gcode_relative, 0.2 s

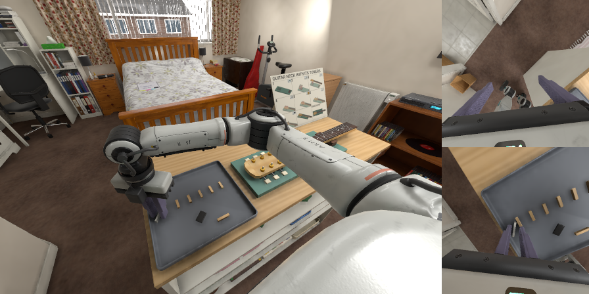R 444 -19 26, 0 0 -100, -65 -76 0, 22. L 439 322 202, 0 0 -100, 74 -68 0, 128. Base. Camera 142 -46 467, 66 -42 -62, -54 -84 0

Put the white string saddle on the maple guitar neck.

T1 G91 G1 X-0.1 Y0.1 Z-1.0 A0.0 B0.0 C0.0 S0.0
